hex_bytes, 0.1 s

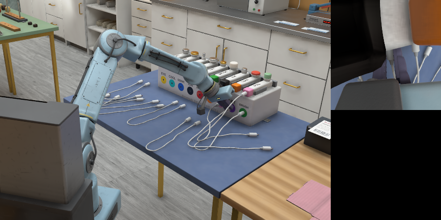R 253 653 1373, 68 73 7, 60 -49 -63, 12. Camera 706, 1 44 90, 100 -2 0

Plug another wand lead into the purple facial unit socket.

800801800800800800B1B
